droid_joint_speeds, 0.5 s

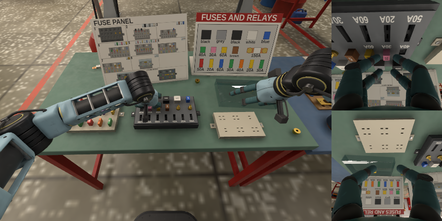R joints 65 80 -58 130 -111 77 138, 474 -296 170, 50 1 -87, -2 100 0, 41, tips 18 -29 131, 19 29 131, -19 66 131, -19 -66 131. L joints 62 28 -72 102 -141 86 157, 549 67 66, 50 -1 -87, 1 100 -1, 25, tips 19 20 131, 19 -21 131, -19 -16 131, -19 16 130. Torso joints 697. Base. Head 0 52. Camera 129 -1 541, 62 0 -78, 0 -100 0

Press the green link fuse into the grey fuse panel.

[0.00, 0.00, 0.00, 0.00, 0.00, 0.00, 0.00, 0.63, 0.000, 0.000, 0.000, 0.000, 0.000, 0.000, 0.000, 0.000, 0.000, 0.000, 0.000, 0.000, 0.06, 0.04, 0.06, 0.04, 0.08, 0.07, -0.04, 0.79, 0.000, -0.003, 0.001, 0.000, 0.002, 0.000, 0.000, -0.003, 0.000, 0.000, 0.002, 0.001, 0.000, 0.000, 0.000, 0.000, 0.00, 0.00]
